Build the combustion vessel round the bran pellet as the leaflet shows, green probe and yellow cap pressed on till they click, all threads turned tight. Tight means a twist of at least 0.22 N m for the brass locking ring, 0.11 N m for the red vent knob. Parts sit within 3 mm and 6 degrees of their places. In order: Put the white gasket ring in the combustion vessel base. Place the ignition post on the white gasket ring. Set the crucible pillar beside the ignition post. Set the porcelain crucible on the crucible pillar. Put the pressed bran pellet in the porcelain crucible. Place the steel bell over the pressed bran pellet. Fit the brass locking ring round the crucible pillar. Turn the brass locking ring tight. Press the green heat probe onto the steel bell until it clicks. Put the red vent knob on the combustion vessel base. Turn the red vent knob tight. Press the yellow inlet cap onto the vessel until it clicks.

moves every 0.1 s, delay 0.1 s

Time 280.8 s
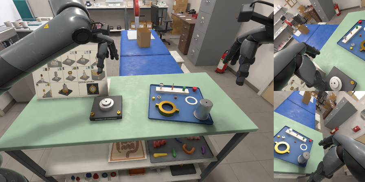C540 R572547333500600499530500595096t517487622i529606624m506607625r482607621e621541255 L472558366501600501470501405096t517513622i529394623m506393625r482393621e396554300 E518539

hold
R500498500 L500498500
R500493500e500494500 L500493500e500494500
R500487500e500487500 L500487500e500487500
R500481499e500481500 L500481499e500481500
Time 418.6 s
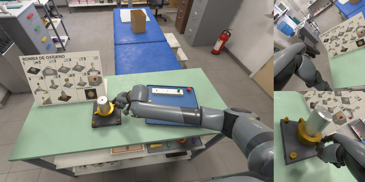C551 R482655346500600500424500565000t536577595i530610621m506540565r487538559e583596295 L386554293500600500543500410096t517513622i529394623m506393625r482393621e379567204 E492550

R504500471500510499500i500499500
R499501472500510499500
R494501472500510500500e496513486
R490501472500509500500
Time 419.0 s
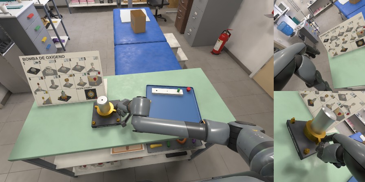C550 R484655335500600500434500576000t536577595i530610620m506540565r487538559e585603287 L386554293500600500543500410096t517513622i529394623m506393625r482393621e378567205 E492550

R486501474500509500500
R482501476500509500500
R478501480500510499500
R475500484500509499500i500499501
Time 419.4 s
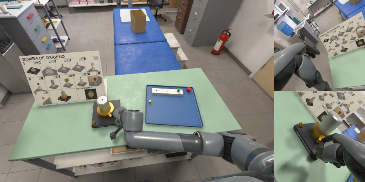C550 R478656324499600500446499584000t536577595i530610620m506540565r487538559e580609282 L386554293500600500543500410096t517513622i529394623m506393625r482393621e378567205 E492550

R473500488500509500500
R472501492500509500500
R472501496500509500500e465505501
R472500501500510500500i500500499e465502503
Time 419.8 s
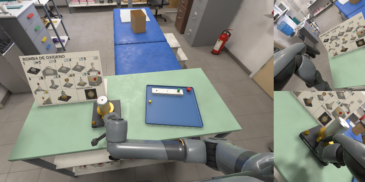C550 R467656318500600500459500591000t536577595i529609621m506540565r487538559e566614279 L386554293500600500543500410096t517513622i529394623m506393625r482393621e378567205 E492550

R473499506500510500500i500501499
R476500508500508500500i500501499
R485500506500505501500
hold
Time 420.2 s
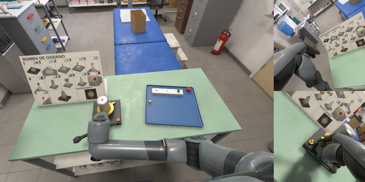C550 R456656320501600500473500596000t536577595i529609621m506540565r487538559e552615280 L386554293500600500543500410096t517513622i529394623m506393625r482393621e379567205 E492550

hold
hold
hold
hold
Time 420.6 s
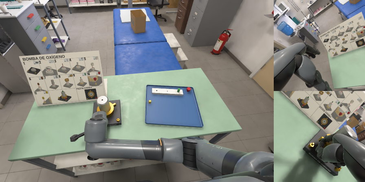C550 R454656320500600500475500597000t536577595i529609620m506540565r487538559e550615280 L386554293500600500543500410096t517513622i529394623m506393625r482393621e378567205 E492550

R517493495500493499500
R536486491500486499500
R546483497500484500500e556493503
R547485506500484500500e556487506
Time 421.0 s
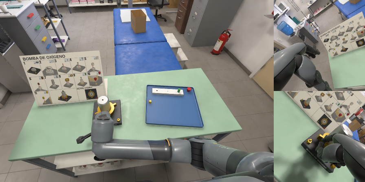C550 R462653318501600500465500594000t536577595i529610620m506540565r487538559e560615280 L387554293501600500543500410096t517513622i529394623m506393625r482393621e379567205 E492550

R542491519500484500500e550482508
R535497529499484500500e543478511
R526498538499484500500
R517499543500485500500
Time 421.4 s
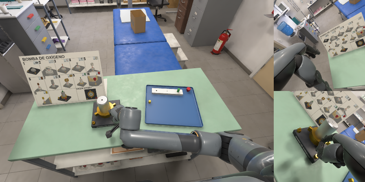C550 R479649326500600500443500582000t536577595i529610620m506540565r487538559e581608283 L386554293500600500543500410096t517513622i529394623m506393625r482393621e378567205 E492550

R506499545500485500500
R496499543500485500500
R488499535500486500500
R484501525500489500500
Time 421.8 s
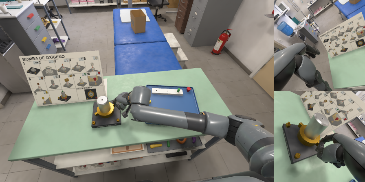C550 R483649344500600500426500567000t536577595i529610620m506540565r487538559e584598293 L386554293500600500543500410096t517513622i529394623m506393625r482393621e378567205 E492550

R489508513500494500500
R497514504
R503515498500501501500
R506513495501503501500
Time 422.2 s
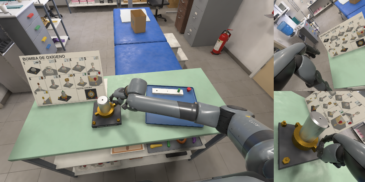C551 R478652351501600500419501558000t536577595i529610620m506540565r487538559e579596298 L386554293500600500543500410096t517513622i529394623m506393625r482393621e379567204 E492550

R509508489501505500500
R512503482500508500500
R511501478500509500500e513508483
R509501475500509500500i500499501e510508483
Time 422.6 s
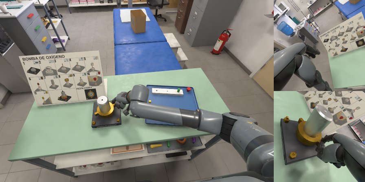C551 R482656347500600500424500564000t536577595i530611620m506540565r487538559e582599293 L386554293500600500543500410096t517513622i529394623m506393625r482393621e379567204 E492550

R505501474500509500500
R501501473500509500500
R496501473500509499500i500498501
R492501474500509499500i500498501
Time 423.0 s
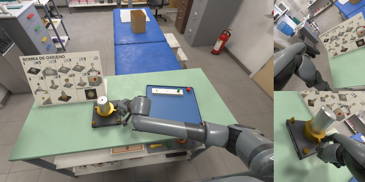C550 R484656336499600501433499575000t536577595i530611620m506540565r487538559e585604285 L386554293500600500543500410096t517513622i529394623m506393625r482393621e378567204 E492550

R488501475499509500500i500498501
R485501476499509500500
R481500479500509500500
R479501482500508499500
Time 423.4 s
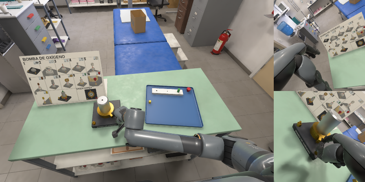C550 R480656325500600500445500583000t536577595i529610621m506540565r487538559e580611278 L386554293500600500543500410096t517513622i529394623m506393625r482393621e379567204 E492550

R480500487500507499500
R483500490500505500500i500500499e482506500
R489500494
R494500496500499500500
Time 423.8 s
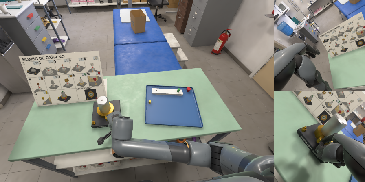C551 R472656319500600500456500590000t536577595i529610621m506540565r487538559e571615276 L386554293500600500543500410096t517513622i529394623m506393625r482393621e378567204 E492550

hold
R496500498
R497499499500497500500
R504499503500494500500
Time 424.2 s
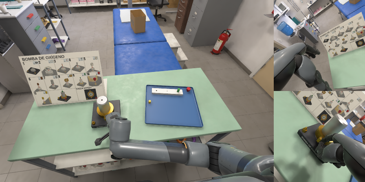C551 R471656319500600500457500590000t536577595i529609620m506540565r487538559e570615276 L386554293500600500543500410096t517513622i529394623m506393625r482393621e378567204 E492550

R512498507500492500500i500501500
R514490508500493500500
R511480506500496500500
R506467500500498500500
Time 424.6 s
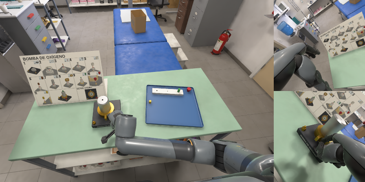C550 R475654321500600500450500587000t536577595i530610620m506540565r487538559e576613278 L386554293500600500543500410096t517513622i529394623m506393625r482393621e379567205 E492550

R502458494e502494509
R501455495e498493512
R500458498e494495513
R500474500
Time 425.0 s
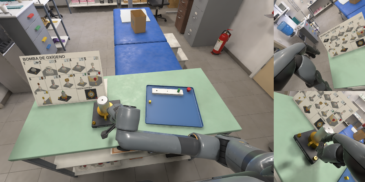C550 R477638320500600500448499586000t536577595i530610620m506540565r487538559e577611281 L386554293500600500543500410096t517513622i529394623m506393625r482393621e379567205 E492550

R500491500
hold
hold
hold
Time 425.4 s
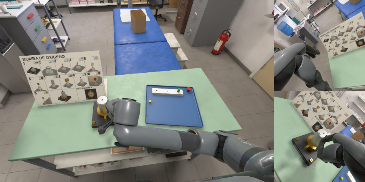C550 R477631320500600500448500586000t536577595i530610620m506540565r487538559e575610283 L386554293500600500543500410096t517513622i529394623m506393625r482393621e378567205 E492550

Rt499493507i500499501m500499504
Rt496473522i500498502m500500521r500500501
Rt491439530i499496503m500527551r500501504
Rt485428521m500560553
Rt485439506m500558535r500501504
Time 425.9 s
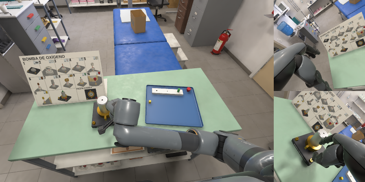C550 R477631320500600500448500586024t530538622i529608623m506549604r487538562e575610283 L386554293500600500543500410096t517513622i529394623m506393625r482393621e378567205 E492550

Rt489462497m500539509r500502504
Rm500519500
hold
hold
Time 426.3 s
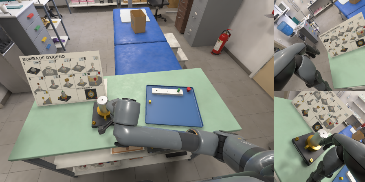C550 R477631320500600500448500586096t517489622i529606623m506603625r487540566e575610283 L386554293500600500543500410096t517513622i529394623m506393625r482393621e379567205 E492550

hold
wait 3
R502500501t500503501
R512501508t500512502i499494502m500494500
R524503516500501500500t500517502i499489502m500489500
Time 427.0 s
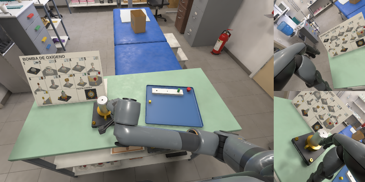C550 R478631320500600500448500586096t517489622i529606623m506606625r487540566e575610283 L386554293500600500543500410096t517513622i529394623m506393625r482393621e379567205 E492550

R534504523500502500500t500515501i499489501m500489500
R541505527500503500500t500510500i499490500m500489500
R543506529500503500500t500510500i499492499m500489500
R543506529500503500500t500513500i499491500m500488500e531485491
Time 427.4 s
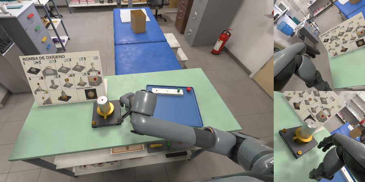C550 R493633331500600500451500587069t517507624i528592625m506592625r487540566e586607280 L386554293500600500543500410096t517513622i529394623m506393625r482393621e378567205 E492550

R543505529500503500500t500513500i499490500m500488500e529483492
R543505529500503500500t500510500i499489500m500488500e526484492
R543506529500503500500t500507500i499490500m500488500e523485492
R543506529501503500500t500502500i499489500m500494500e521485493
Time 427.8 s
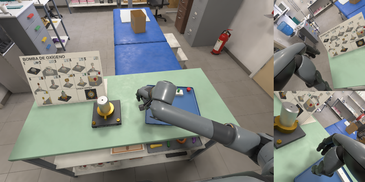C550 R512636344500600500455500589041t517521624i526579625m506577625r487540566e599600277 L386554293500600500543500410096t517513622i529394623m506393625r482393621e379567204 E492550

R543505529501503500500t500502500i499494500m500495500
R543505529500503500500t500502499i500498499m500498499
R543505530500503500500t500508498i500497499m500495499r500500499
R543506529500503500500t500500499i500499500m500499500r500500501
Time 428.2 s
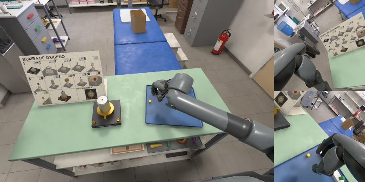C550 R530638357500600500459500591031t517524624i526571625m506571624r487540566e607593274 L386554293500600500543500410096t517513622i529394623m506393625r482393621e378567205 E492550

R543506529500503500500t500498500
R543505529500503500500r500500501
R543505529501503500500
R543505529501503499500
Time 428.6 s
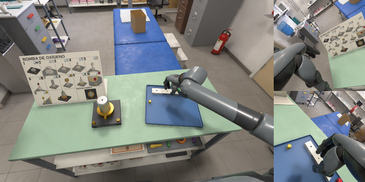C550 R549641370500600500463500593030t517524623i526570625m506570625r487540567e611588274 L386554293500600500543500410096t517513622i529394623m506393625r482393621e378567205 E492550

R541505528500503500500
R539505527500503500500
R534506523
R527508518501501500500
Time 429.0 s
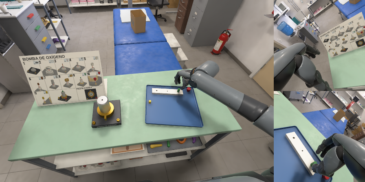C550 R567643382500600500467500594030t517523623i526570625m506570625r487540567e611585277 L386554293500600500543500410096t517513622i529394623m506393625r482393621e378567205 E492550

R516509510
R506510504500501499500
R501507501
hold
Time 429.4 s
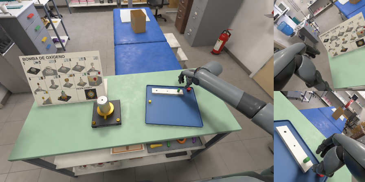C550 R573647386500600500468500595030t517523623i526570625m506570625r487540567e610585280 L386554293500600500543500410096t517513622i529394623m506393625r482393621e378567205 E492550

hold
hold
R494508498
R489516496
R489519496
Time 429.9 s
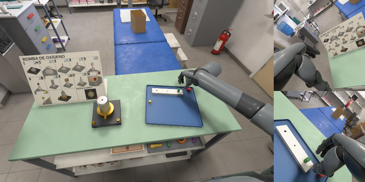C550 R572649386500600500468500595030t517523623i526570625m506570625r487540567e609586280 L386554293500600500543500410096t517513622i529394623m506393625r482393621e378567205 E492550

R493517498
R497514499
R500510499
R500506500
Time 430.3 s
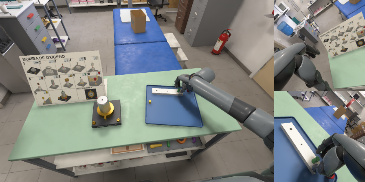C550 R568656385500600500468500595030t517523623i526570625m506570625r487540567e607590280 L386554293500600500543500410096t517513622i529394623m506393625r482393621e379567205 E492550

hold
hold
Rt500502500i500496500m500497500
Rt500504500i499494500m500495500
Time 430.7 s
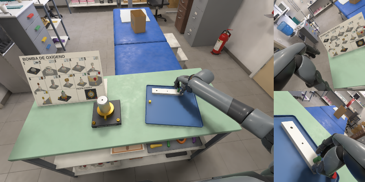C550 R568658385500600500468500595030t517523623i526570625m506570625r487540567e606591280 L386554293500600500543500410096t517513622i529394623m506393625r482393621e378567205 E492550

Rt500504500i499494500m500495500
Rt500504500i499494500m500495500
Rt500503501i499494500m500495500
Rt500503501i499494500m500495500
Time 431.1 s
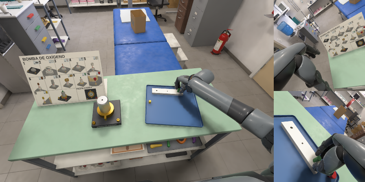C550 R568658385500600500468500595019t517528623i525563625m506563625r487540567e606591280 L386554293500600500543500410096t517513622i529394623m506393625r482393621e378567205 E492550

Rt500504500i499494500m500495500
Rt500506500i499493500m500495500
Rt500506500i500496500m500494500
Rt500501500i500499499m500494500
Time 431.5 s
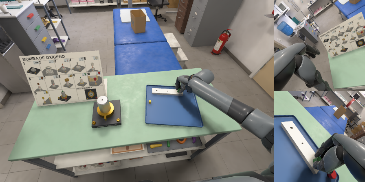C550 R568658385500600500468500595010t517531624i524558626m506557625r487540567e606591280 L386554293500600500543500410096t517513622i529394623m506393625r482393621e378567205 E492550

Rt500504499i500495498m500499499
Rt501512497i499491498m500497498r500500498
Rt502518495i499488497m500496497r500500497
Rt502518494m500494497r500500497
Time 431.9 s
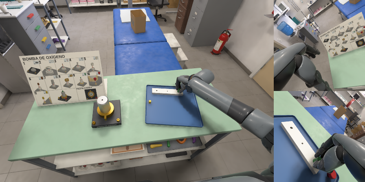C550 R568658385500600500468500595007t516533624i524557626m506555625r487540566e606591280 L386554293500600500543500410096t517513622i529394623m506393625r482393621e378567205 E492550

Rt502516495r500500497
Ri499488495r500500497
Rr500500497
Rr500500497
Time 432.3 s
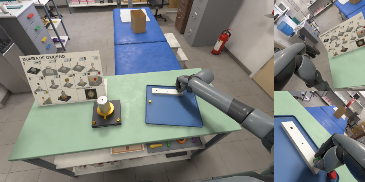C550 R568658385500600500468500595006t516534624i524557626m506555624r487540562e606591280 L386554293500600500543500410096t517513622i529394623m506393625r482393621e379567205 E492550

hold
R501498499i499488496r500501497
R501488499
R498477499
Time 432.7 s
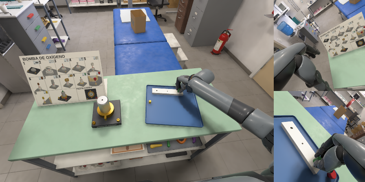C551 R568657384500600500468500595006t516534624i524557626m506555624r487541559e606590279 L386554293500600500543500410096t517513622i529394623m506393625r482393621e379567204 E492550

R483474494500497500500r500501498
R467477488500495500500e504494501
R456480485500493500500
R451482484500491500500t503518494i499487495m500493497r500501500
